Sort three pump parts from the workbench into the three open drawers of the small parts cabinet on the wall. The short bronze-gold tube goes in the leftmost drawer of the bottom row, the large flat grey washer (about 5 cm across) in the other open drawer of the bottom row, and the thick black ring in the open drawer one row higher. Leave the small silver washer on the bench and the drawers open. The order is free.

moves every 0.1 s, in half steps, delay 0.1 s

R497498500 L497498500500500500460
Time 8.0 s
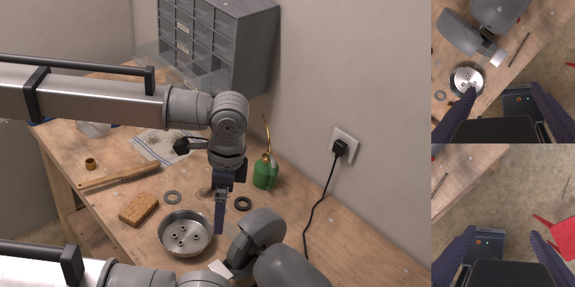C540 R501669309500600500489500401080e476606312 L510669394500600500489500401080e485606397

L502498511499498496460
L509496527499494487460
L518494552499490479500
L526490572498486472460
L531486586498484469463
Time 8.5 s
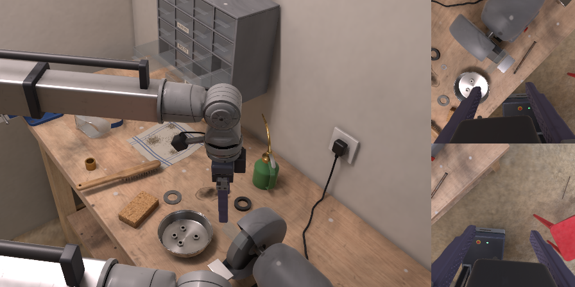C540 R500669309500600500489500401080e476606312 L514669403513599500495500400056e481606405

L532482593500482467500
L534480599503480468500
L534476605503478470500
L535476609504478472500
L535476609504478475500
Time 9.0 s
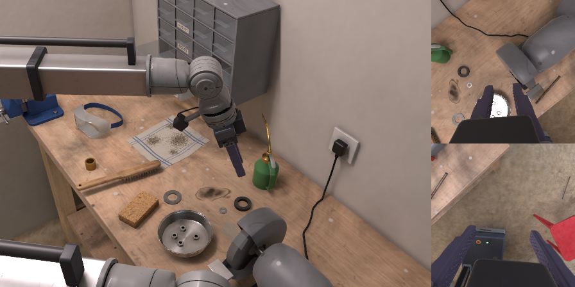C540 R500669309500600500489500401080e476606312 L524664429539592505513500401028e474606424

L534478607504480480500
L533480609503480483500
L531482610505478487500
L530486609505478490500
L525490592503482494500
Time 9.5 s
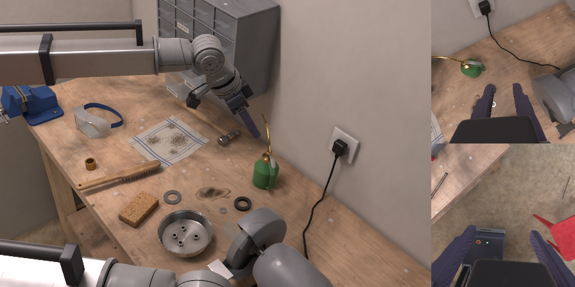C540 R500669309500600500489500401080e476606312 L533660457549586516532500405028e477606442

L516494567502486496500
L508494539
hold
L499496501
hold
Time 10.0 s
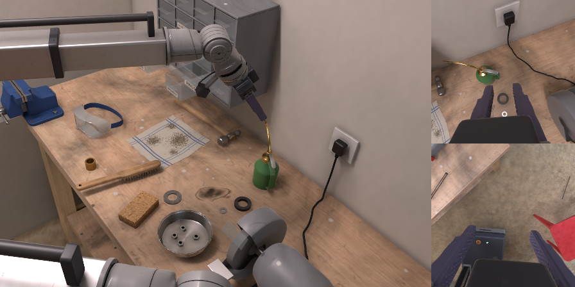C540 R500669309500600500489500401080e476606312 L535660467549585520537500407028e480606449

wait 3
L497498500
R499504499e500506500 L497504500e501506499
R499512499e500516500 L497512500e501516499
R497522500e500524500 L499522499e501524499
R497530500e500532500 L499530499e501532499
R499538501e500540500 L499538499e501540499
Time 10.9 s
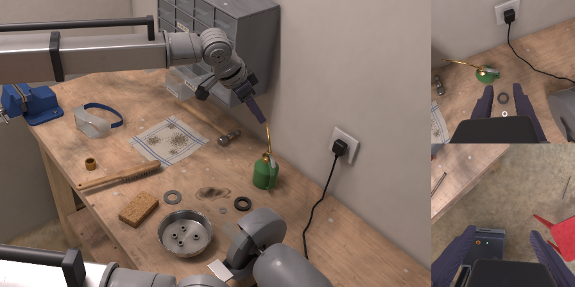C540 R500673309500600500489500401080e476611312 L535663467549585520537500407028e480611449

R500544500e500544500 L497544500e503544500
R499550499e500546500 L497550500e504546502
R499556499e500546500 L497556500e508546503
R497558500e500546500 L497556500e508546503
R497558500e499546501 L499554499e507546502
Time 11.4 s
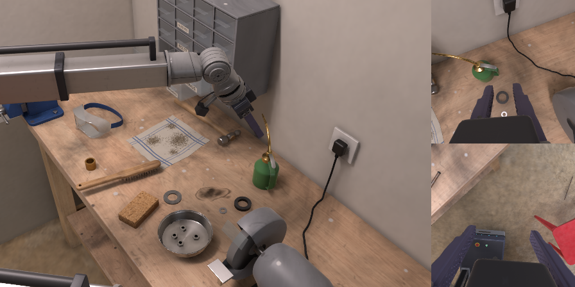C540 R501685309500600500489500401080e476623312 L535676467548586519537500407028e481623449

R497556500e500546500 L499552499e503546500
R499560499e500546500 L499554499e503546500
R499558499e500546500 L497552500e503546500
R497558500e500546500 L497552500e503546500
R497558500e499546501 L497552500e503546500
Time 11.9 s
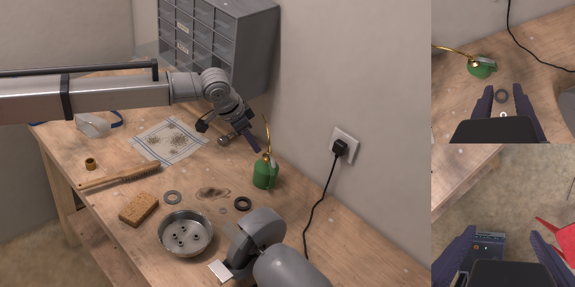C540 R501697309500600500489500401080e476636312 L535689467547586519537500407028e481636449

R497558500e500546500 L499552501e504546502
R499558499e500546500 L500554500e504546502
R499558499e500546500 L499554499e503546500
R499560499e500546500 L499554499e503546500
R497556500e500546500 L497550500e500546500
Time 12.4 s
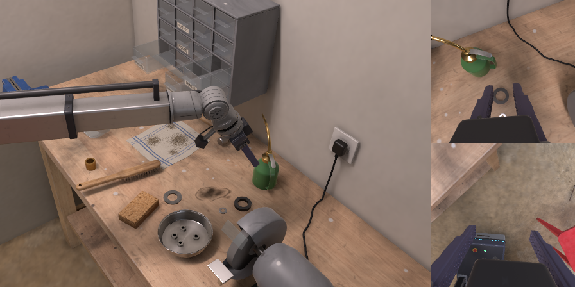C540 R501710309500600500489500401080e476648312 L535701467547586519537500407028e481648449

R499556501e500546500 L497550500e500546500
R499556501e500546500 L497550500e500546500
R499556499e500546500 L499552499e503546500
R499558499e500546500 L499554499e504546502
R499556499e500546500 L499552499e503546500
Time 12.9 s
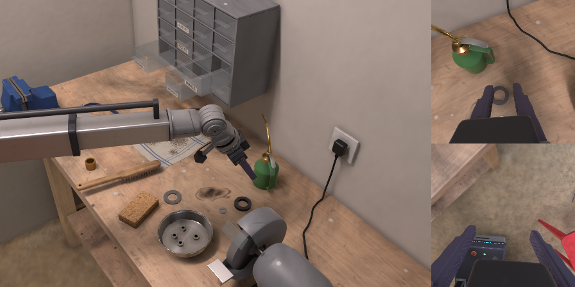C540 R501722309500600500489500401080e476661312 L535713467547586519537500407028e481661449

R497558500e500546500 L497554500e503546500
R497556500e500546500 L497550500e501546501
R499558501e500546500 L497552500e503546500
R500556500e500546500 L500552500e503546500
R499556499e500546500 L500552500e503546500
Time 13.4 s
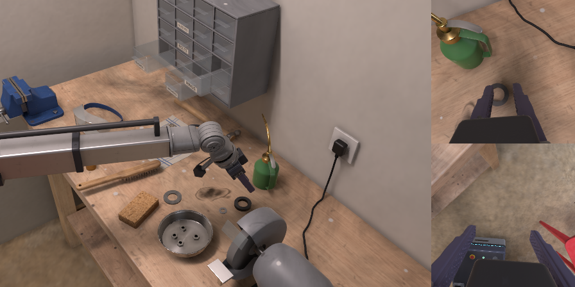C540 R500735309500600500489500401080e476673312 L535726467547586519537500407028e481673449

R499558499e500546500 L499552499e503546500
R497556500e500546500 L497552500e500546500
R497554500e500546500 L497548500e500546500
R497548500e500546500 L497544500e496546498
R500540500e500542500 L499536499e494542497
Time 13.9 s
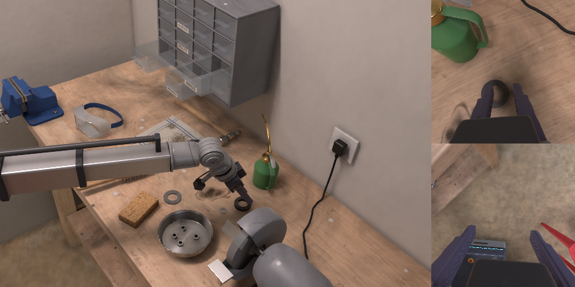C540 R500747309500600500489500401080e476686312 L535738467548586519537500407028e480686449

R500526500e500530500 L499524499e499530499
R499512499e500516500 L500512500e500516500
R497504500 L497504500
hold
hold
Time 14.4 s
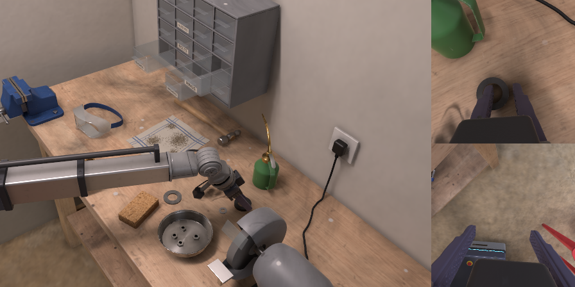C540 R500753309500600500489500401080e476690312 L535744467549585520537500407028e480690449

hold
L500504500497500506500
L499510499495500513500
L501512499494500514500
L500512497494500514500
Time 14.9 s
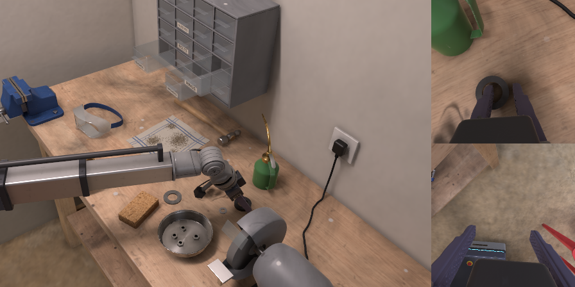C540 R500753309500600500489500401080e476690312 L535746467543588517537500407028e484690450

R499496499 L499508499495498513500
L499504499
L499500499500500503500
hold
hold
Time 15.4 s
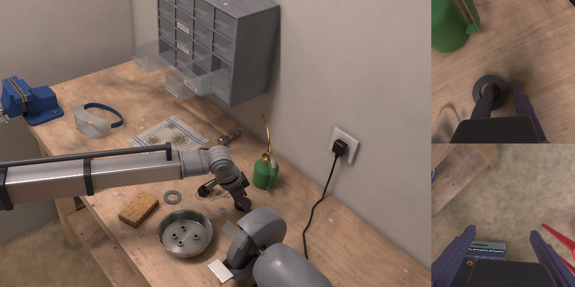C540 R501753309500600500489500401080e476690312 L535747466538591516538500407028e487690451

L497498500500500500472
hold
hold
L500496500
hold
hold
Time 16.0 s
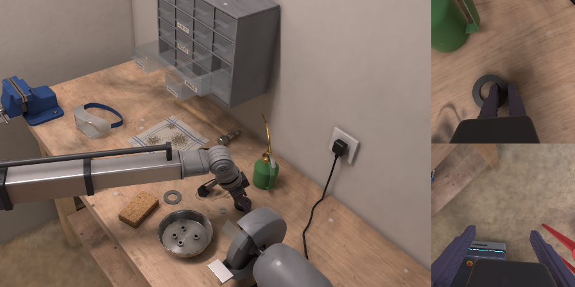C540 R501753309500600500489500401080e476690312 L535747466538591516538500407012e487690451

hold
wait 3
R497494500 L497494500
R497488500e500490500 L497486500e499490501
R499478499e500482500 L499478499e499482501
R500470500e500474500 L499470499e500474500
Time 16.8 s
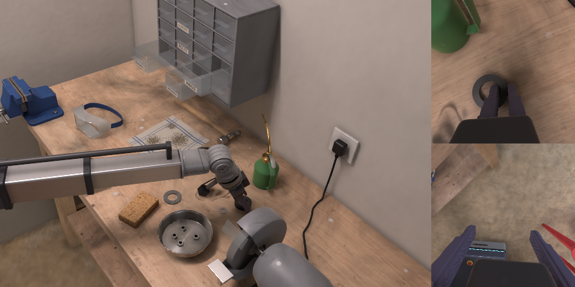C540 R500751309500600500489500401080e476688312 L535745466538591516538500407012e487688451

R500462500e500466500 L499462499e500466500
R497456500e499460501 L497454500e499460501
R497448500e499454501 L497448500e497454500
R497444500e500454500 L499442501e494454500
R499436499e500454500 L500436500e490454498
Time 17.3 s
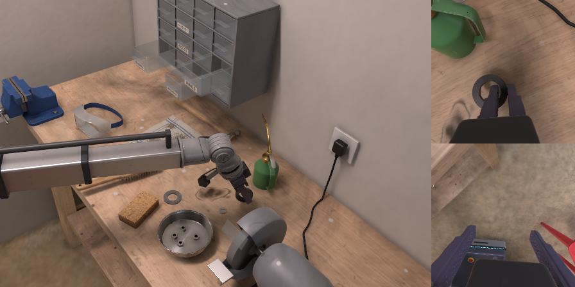C540 R500740309500600500489500401080e476677312 L535735466538591516538500407012e487677451

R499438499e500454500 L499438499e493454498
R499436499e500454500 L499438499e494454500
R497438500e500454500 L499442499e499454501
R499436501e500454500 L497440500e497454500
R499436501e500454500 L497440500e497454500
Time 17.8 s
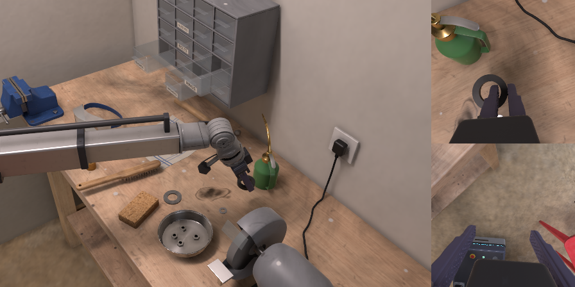C540 R500728309500600500489500401080e476665312 L535722466539591516538500407001e486665450

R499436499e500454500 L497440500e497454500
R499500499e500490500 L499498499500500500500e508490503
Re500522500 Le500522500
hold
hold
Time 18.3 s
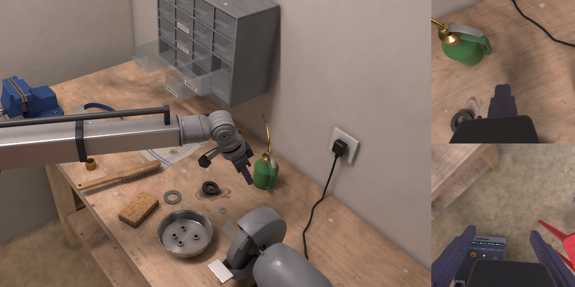C540 R501726309499600500489500401080e476663312 L535720466539591516538500407000e486663450

R497494500
L497496500500500500528
L486494508500498497500
L470490517502498493500
L445486529505496490500
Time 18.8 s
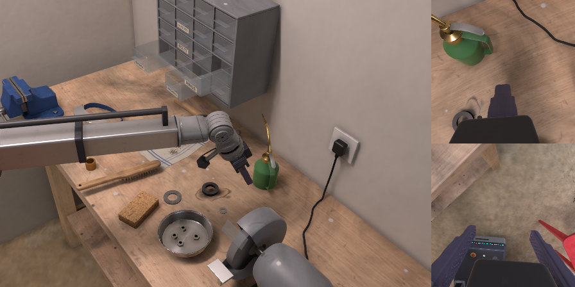C540 R501726309500600500489500401080e476663312 L533719468541590517538500408001e483663451

L428484540505494490500
L420486544505492490500
L416488545503494492500
L431492537502494496500
L451496526
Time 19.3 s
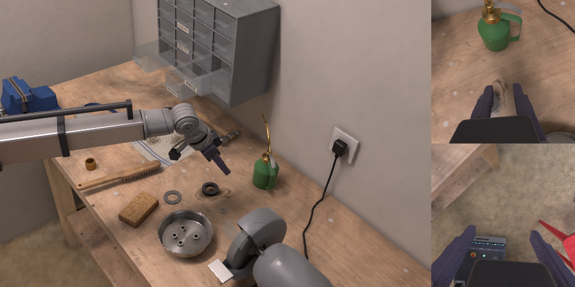C540 R500725309500600500489500401080e476663312 L514717478546586522543500410028e461663457

L474496513
L488498505
hold
hold
hold
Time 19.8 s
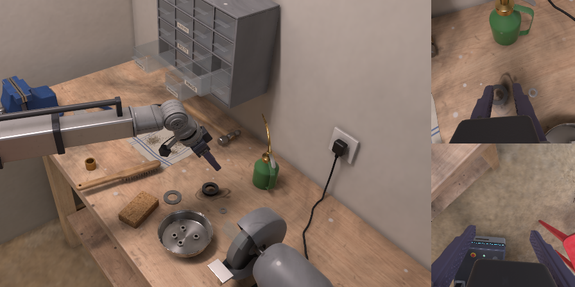C540 R501725309500600500489500401080e476663312 L511717480546586523544500410028e458663458

hold
hold
L499496499
L497496497
hold
L497496500
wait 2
R497500500 L499498499
R497508500e500510500 L499506499e499510499
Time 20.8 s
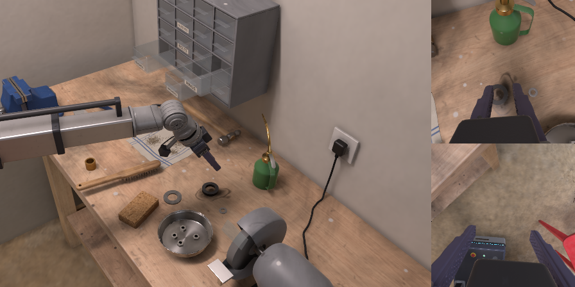C540 R500726309500600500489500401080e476663312 L511717480546586523544500410028e458663458

R500522500e500526500 L499522499e499526499
R500540500e500538500 L500538500e501538501
R500554500e500546500 L500552500e504546502
R497560500e500548500 L497558500e506548503
R497558500e500546500 L497554500e504546502
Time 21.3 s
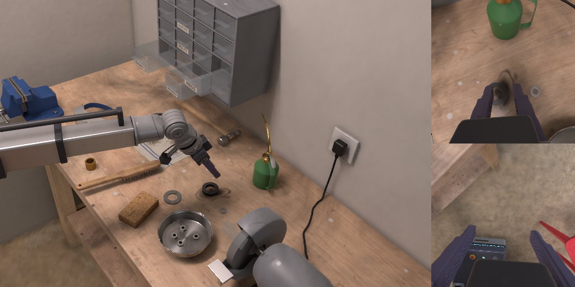C540 R501735309500600500489500401080e476672312 L511727480545587522544500410028e459672458

R499556499e500546500 L497552500502500496500e501546501
R499558499e501546499 L499552499e500546500
R499556499e500546500 L499552499e500546500
R499556499e500546500 L499552499e501546499
R500550500e500546500 L497544500e497546497
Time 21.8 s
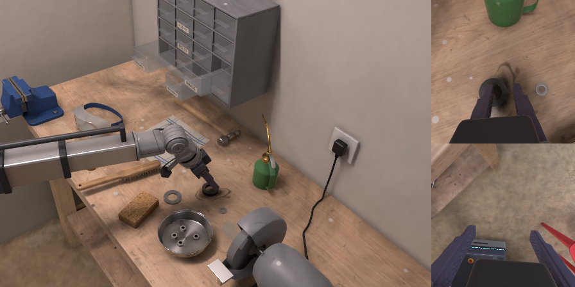C540 R500748309500600500489500401080e476685312 L511739480545587522544500410028e459685458

R500536500e500538500 L499532501e493538495
hold
R497500500
L499494499
hold
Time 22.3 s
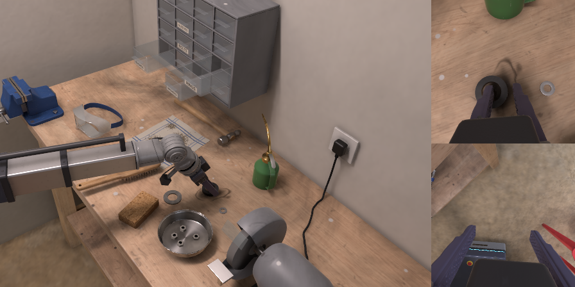C540 R500752309500600500489500401080e476690312 L511743480546586523544500410028e458690458

hold
L499500499
L500506500497500506500
L500512500494500511500
L501516501492500515500
L499514501492500515500
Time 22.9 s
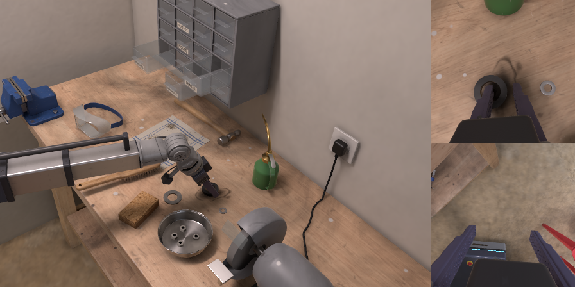C540 R500752309500600500489500401080e476690312 L511746480541589520544500410028e462690460

L500510500495500513500
L500506500497500508500
hold
hold
hold
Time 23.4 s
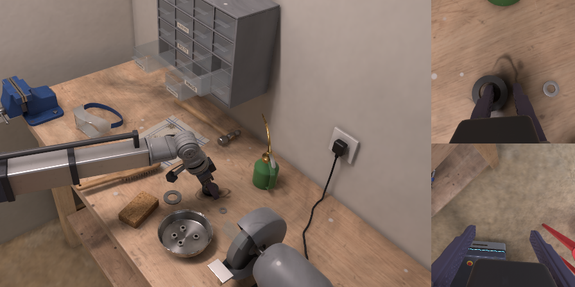C540 R500752309500600500489500401080e476690312 L511748481534592517544500410028e466690462

L499498499500500500472
hold
hold
hold
hold
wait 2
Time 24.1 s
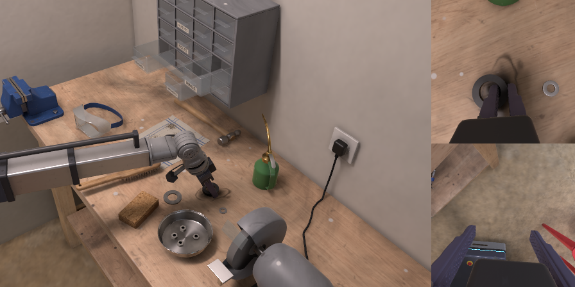C540 R500752309500600500489500401080e476690312 L511748480534592517544500410012e466690462

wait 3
L497496500
R499492499e500494500 L497490500e497494500
R499484499e500486500 L497482500e499486501
R499474499e500476500 L499472499e500476500
R500466500e500470500 L499466499e500470500
R500460500e500462500 L500458500e500462500
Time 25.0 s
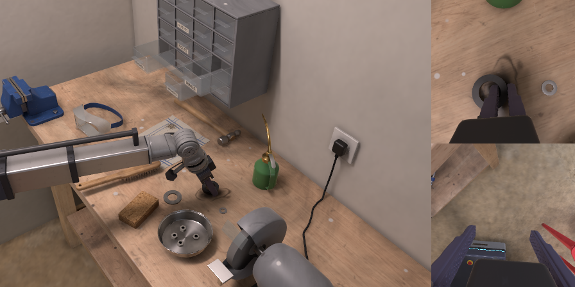C540 R500749309500600500489500401080e476685312 L511744480535592517544500410012e466685462

R497454500e500458500 L500452500e497458500
R497446500e499454501 L497444500e496454498
R497440500e500454500 L497440500e492454497
R500438500e500454500 L499438499e492454497
R499438499e500454500 L499438499e496454498
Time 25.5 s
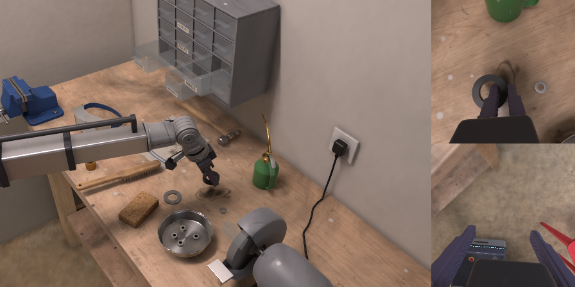C540 R500738309500600500489500401080e476673312 L511733481535592518544500410012e465673461

R499438499e500454500 L499438499e496454498
R497440500e500454500 L500442500e499454501
R499438499e500454500 L500440500e497454500
R500438500e500454500 L497440500e497454500
R499438499e500454500 L497440500e496454498
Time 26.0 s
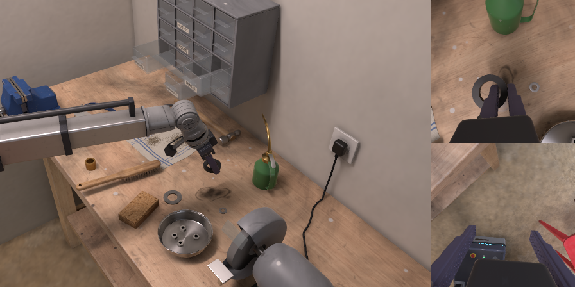C540 R501725309500600500489500401080e476661312 L511720480536592518544500410012e465661461

R497438500e500454500 L499440499e497454500
R497438500e500454500 L499440499e499454499
R499436499e500454500 L499440499e497454500
R499436499e500454500 L497440500e497454500
R499436499e500454500 L497438500e497454500
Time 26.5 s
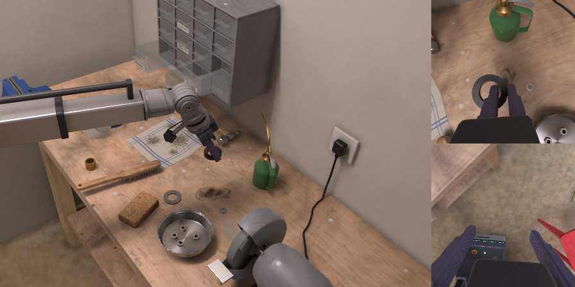C540 R500713309500600500489500401080e476648312 L511707480536592518544500410012e465648461

R499438501e500454500 L499442499e500454500
R499438501e500454500 L499442499e500454500
R497438500e500454500 L500442500e500454500
R499438499e500454500 L497440500e497454500
R499436499e500454500 L497438500e496454498
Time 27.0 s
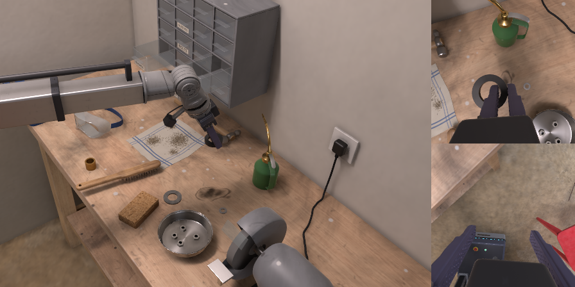C540 R500700309500600500489500401080e476636312 L511695480536592518544500410012e465636461

R499438499e500454500 L499440499e496454498
R499436499e500454500 L499438499e499454499
R499438499e500454500 L499440499e500454500
R497440500e500454500 L497442500e499454501
R497438500e500454500 L497440500e499454501
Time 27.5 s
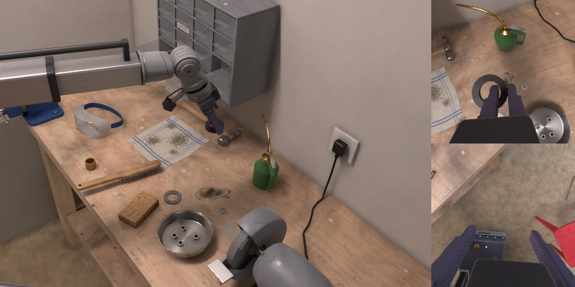C540 R501687309500600500489500401080e476623312 L511682480536592518544500410012e465623461

R497438500e500454500 L499440499e497454500
R499438499e500454500 L499442499e500454500
R499438499e500454500 L499440499e500454500
R499440499e500454500 L497442500e499454501
R497444500e500454500 L497446500e501454501
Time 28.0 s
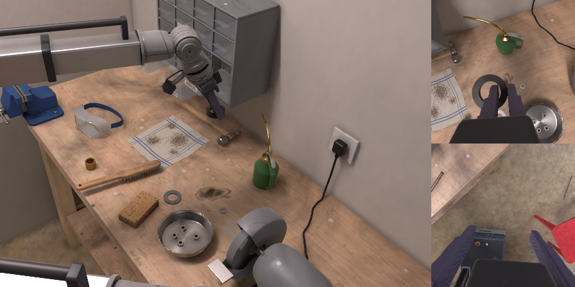C540 R501675309500600500489500401080e476611312 L511670480536592518544500410012e465611461

R497452500e500454500 L500454500e507454505
R500462500e500466500 L500464500e506466503
R500476500e500478500 L499476499e501478501
R499488499e500490500 L496488498e497490500
hold
